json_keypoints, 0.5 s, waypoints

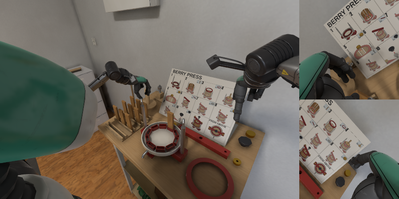R 559 -262 292, 0 0 -100, 100 -1 0, 96, tips 15 -12 123, 23 106 124, 6 106 125, -10 40 66, -21 39 60. L 623 141 214, 14 -4 -99, -95 27 -14, 27, tips 15 -26 124, 24 -68 125, 6 -68 125, -10 -40 66, -21 -39 60. Base. Camera 119 -205 580, 71 44 -54, 47 -88 -10
{"right": {"points": [559.1, -262.6, 412.2, 501.0, -261.6, 292.3, 617.0, -262.5, 292.2], "thumb": [15.0, -12.3, 123.0], "index": [23.2, 105.5, 124.3], "middle": [5.9, 106.3, 125.3], "ring": [-9.6, 40.3, 66.4], "little": [-21.0, 39.0, 59.6]}, "left": {"points": [606.2, 145.3, 333.1, 600.2, 147.0, 211.0, 645.1, 134.1, 217.8], "thumb": [14.9, -25.7, 123.8], "index": [24.3, -67.7, 124.9], "middle": [5.8, -68.1, 125.0], "ring": [-9.7, -40.1, 65.9], "little": [-21.2, -38.8, 59.5]}, "base": [0.0, 0.0, 0.000]}

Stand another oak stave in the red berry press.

{"right": {"points": [558.8, -262.4, 412.7, 500.8, -261.6, 292.7, 616.8, -262.5, 292.7], "thumb": [14.9, -12.0, 123.1], "index": [23.1, 105.6, 124.2], "middle": [6.0, 106.3, 125.3], "ring": [-9.6, 40.4, 66.3], "little": [-20.9, 38.8, 60.5]}, "left": {"points": [527.0, 217.0, 281.6, 520.4, 219.6, 159.5, 565.5, 206.2, 166.0], "thumb": [15.0, -25.7, 123.8], "ring": [-9.7, -40.3, 66.0], "little": [-20.9, -38.8, 59.5]}, "base": [0.0, 0.1, 0.000]}
